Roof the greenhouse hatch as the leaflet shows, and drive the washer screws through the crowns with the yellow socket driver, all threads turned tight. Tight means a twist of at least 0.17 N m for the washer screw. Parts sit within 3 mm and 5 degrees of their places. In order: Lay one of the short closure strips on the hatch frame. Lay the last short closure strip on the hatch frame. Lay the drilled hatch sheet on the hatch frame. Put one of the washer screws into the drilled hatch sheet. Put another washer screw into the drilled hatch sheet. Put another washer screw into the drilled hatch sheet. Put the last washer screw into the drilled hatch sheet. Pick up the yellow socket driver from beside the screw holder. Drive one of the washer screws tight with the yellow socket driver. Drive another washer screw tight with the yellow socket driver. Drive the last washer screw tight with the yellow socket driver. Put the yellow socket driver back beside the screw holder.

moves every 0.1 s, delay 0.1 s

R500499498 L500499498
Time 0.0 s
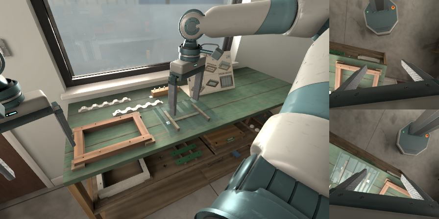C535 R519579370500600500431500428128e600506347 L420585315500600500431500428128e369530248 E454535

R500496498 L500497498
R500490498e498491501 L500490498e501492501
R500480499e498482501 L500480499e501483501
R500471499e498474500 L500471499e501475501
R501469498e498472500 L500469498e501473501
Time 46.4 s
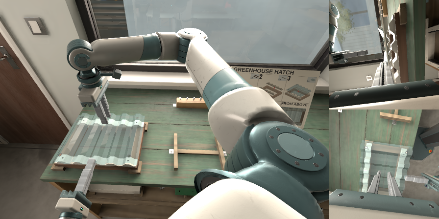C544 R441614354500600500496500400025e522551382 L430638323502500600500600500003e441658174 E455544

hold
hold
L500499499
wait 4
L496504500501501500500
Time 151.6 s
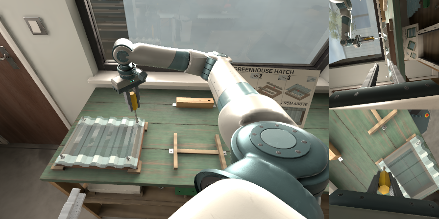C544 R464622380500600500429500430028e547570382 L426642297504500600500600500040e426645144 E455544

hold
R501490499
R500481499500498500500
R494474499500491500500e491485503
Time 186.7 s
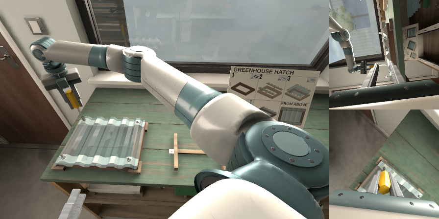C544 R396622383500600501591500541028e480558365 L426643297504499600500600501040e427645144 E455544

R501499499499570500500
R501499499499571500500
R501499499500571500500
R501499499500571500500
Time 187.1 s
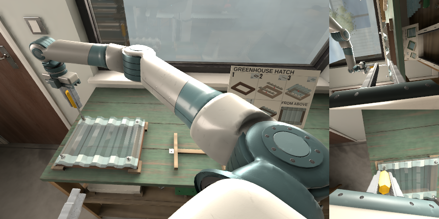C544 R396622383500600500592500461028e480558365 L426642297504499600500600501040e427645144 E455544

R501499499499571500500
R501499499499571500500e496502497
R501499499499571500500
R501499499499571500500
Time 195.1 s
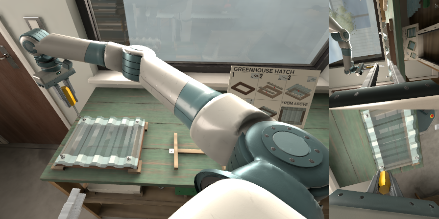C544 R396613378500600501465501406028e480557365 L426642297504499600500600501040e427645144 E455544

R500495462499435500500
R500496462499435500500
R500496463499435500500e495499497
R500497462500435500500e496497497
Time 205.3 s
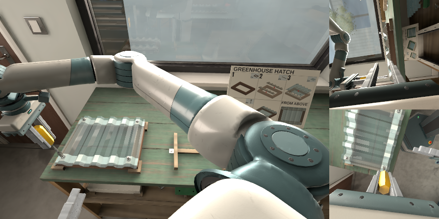C544 R394620331500600500496500400028e473561360 L426642297504499600500600501040e427645145 E455544

R502500500499571500500
R502500500500571500500
R502500500500571500500
R502500500500571500500e500506499
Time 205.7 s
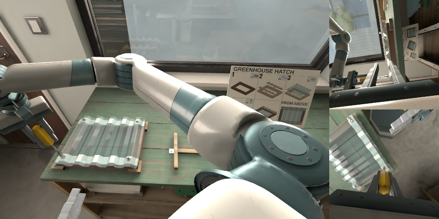C544 R394620331500600500423500437028e473563360 L426642297504499600500600501040e427645145 E455544

R502500500500571500500
R502500500500571500500
R502499500499566500500e499504499
R502495500500539500500
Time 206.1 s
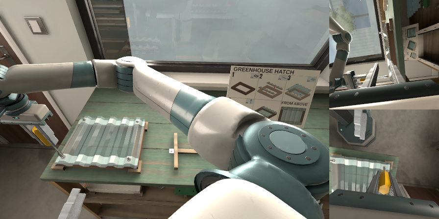C544 R394620331500600500401500515028e473565360 L426642297504499600500600501040e427645145 E455544

R501491500500507500500
R501491500500471500500
R501493500500448500500
R501497499500435500500
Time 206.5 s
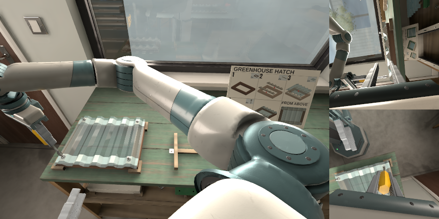C544 R394618331500600500407500537028e473564360 L426642297504499600500600501040e427645144 E455544

R501499500500431500500
R501499500500430500500e499493500
R501499499500429501500
R501498499500429501500
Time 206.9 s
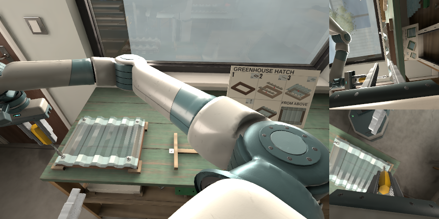C544 R394618331500600500408500461028e473562360 L426642297504499600500600501040e427645144 E455544

R501498499500429501500
R501499500501429500500
R501499500501429500500e500495500
R502499499501429500500
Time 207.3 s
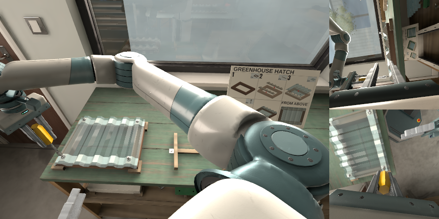C544 R394618331500600500468500405028e473561360 L426642297504499600500600501040e427645144 E455544

R502498499500429501500
R502498499500429500500e500496500
R501499500500429500500
R501499500500429500500
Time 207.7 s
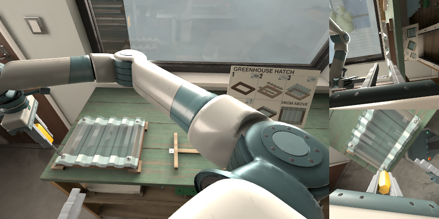C544 R394618331500600500549500413028e473559361 L426642297504499600500600501040e427645144 E455544

R501499500500429501500e501496501
R502498500500429501500
R502498500500429501500
R502499500500430501500
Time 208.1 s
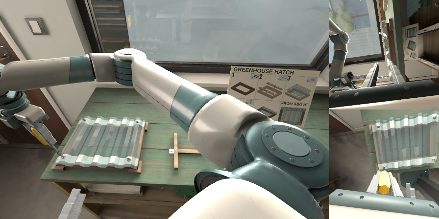C544 R394618331500600500598500478028e473558361 L426643297504499600500600501040e427645144 E455544

R502500500500433500500
R502503500500453500500e500500500
R501506500500475500500
R501506500
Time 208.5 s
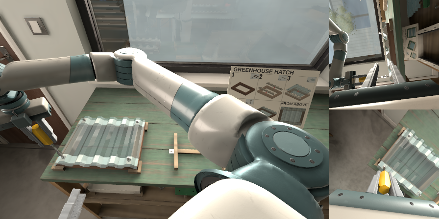C544 R394619331500600500585500552028e473558361 L426643297504499600500600501040e427645144 E455544

hold
hold
hold
R501499499500523500500
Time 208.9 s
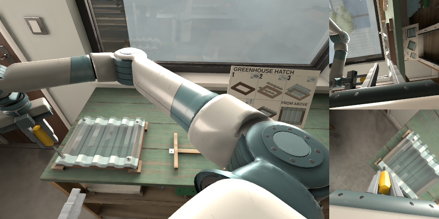C544 R394620331500600500582500558028e474558361 L426642297504499600500600501040e427645144 E455544

R501499499500546500500
R501500499500564500500e499502499
R501500499500569500500
R501500500499571500500
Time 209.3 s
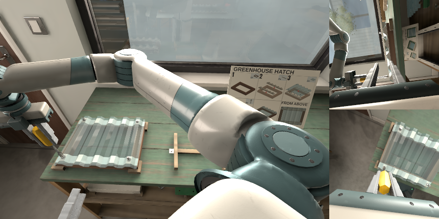C544 R394620331500600500599500510028e473559361 L426642297504499600500600501040e427645144 E455544

R501500500499571500500
R501500500499571500500e499505499
R501500500500571500500
R501500500500571500500
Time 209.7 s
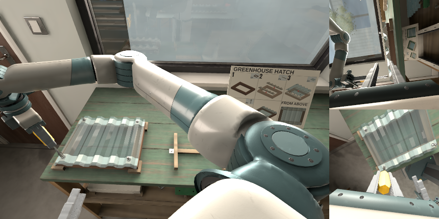C544 R394620331500600500574500433028e473560361 L426642297504499600500600501040e427645144 E455544

R501500500500571500500
R501500500499571500500e499504499
R501500500499571500500
R501500500499571500500
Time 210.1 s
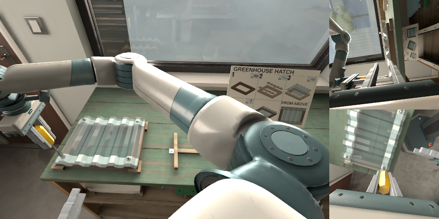C544 R394620331500600500499500400028e473562360 L426642297504499600500600501040e427645145 E455544

R501500500500571500500
R501500500500571500500
R502500500500571500500e500506499
R502499500500571500500
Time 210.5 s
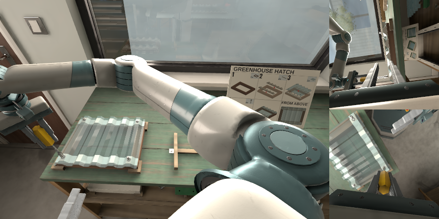C544 R394620331500600500433500426028e473563360 L426642297504499600500600501040e427645145 E455544

R502500500500571500500
R502500500500571500500
R502499500500565500500e500505499
R502495500500539500500
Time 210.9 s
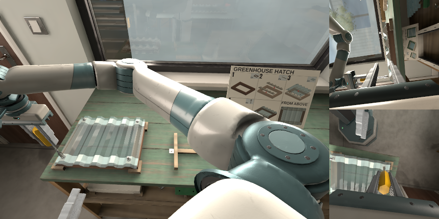C544 R394620331500600500401500511028e473566360 L426642297504499600500600501040e427645145 E455544

R502491500500507500500
R501491500500472500500
R501493500500448500500
R501497499500435500500
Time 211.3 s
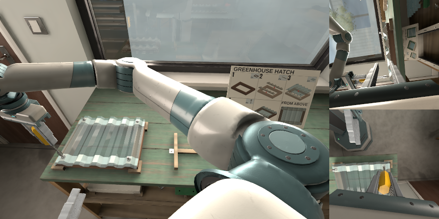C544 R394618331500600500401500516028e473565360 L426642297504499600500600501040e427645144 E455544

R501498499500430500500e501494501
R501499499500429501500
R501499500500429500500
R501499500500429500500e501493501
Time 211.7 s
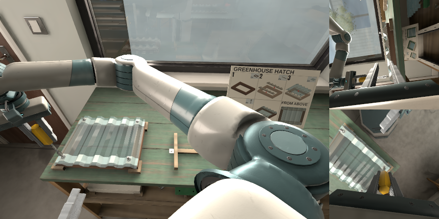C544 R394618331500600500415500447028e473563360 L426642297504499600500600501040e427645144 E455544

R501498500500429500500
R501498499500429501500
R502499499500429501500
R502499499501430501500
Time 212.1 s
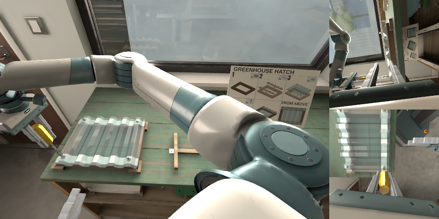C544 R394618331500600500493500400028e473561360 L426642297504499600500600501040e427645144 E455544

R501499500501430500500e500494500
R501498500501429500500
R501499500500429500500
R502499499500429500500
